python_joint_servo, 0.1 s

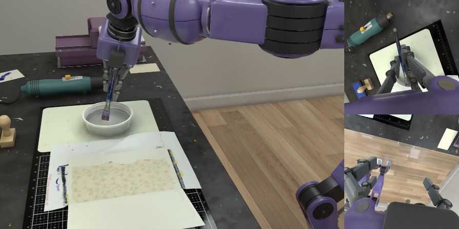R joints 116 106 -60 124 113 -98 49, 453 -295 262, 0 0 -100, 0 -100 0, 128. L joints 123 19 -78 48 -84 66 -50, 729 -232 95, 13 -35 -93, -96 19 -21, 10. Torso joints 316. Camera 810 625 507, -23 -83 -50, -97 25 3
right.servo_j([2.027, 1.851, -1.054, 2.170, 1.974, -1.712, 0.863])
right.gripper.move(0.128)
left.servo_j([2.145, 0.334, -1.363, 0.829, -1.466, 1.148, -0.869])
left.gripper.move(0.010)
torso.move(0.316)

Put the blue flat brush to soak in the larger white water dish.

left.servo_j([2.124, 0.326, -1.369, 0.820, -1.473, 1.128, -0.878])
left.gripper.move(0.008)
